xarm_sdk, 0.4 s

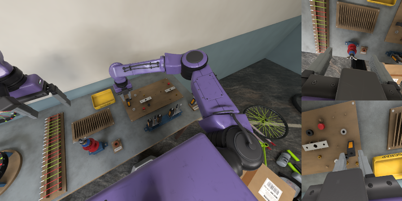R 538 -71 100, -1 0 -100, -2 100 0, 32. L 443 201 312, 0 0 -100, 0 -100 0, 94. Base. Head -27 55. Camera 115 -33 621, 52 -26 -82, -45 -89 0
right.set_servo_cartesian([537.9, -70.7, 100.0, 179.9, -0.5, -178.8])
right.set_gripper_position(286)
left.set_servo_cartesian([442.6, 200.7, 312.4, -180.0, 0.0, 0.0])
left.set_gripper_position(850)
base.move(0.0, 0.0, 0.0)
head.move(-26.9, 54.6)

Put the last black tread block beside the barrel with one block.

right.set_servo_cartesian([538.5, -72.0, 89.9, 179.8, -0.3, -178.1])
left.set_servo_cartesian([442.5, 201.0, 312.3, -180.0, 0.0, 0.0])
base.move(0.1, 0.0, 0.0)
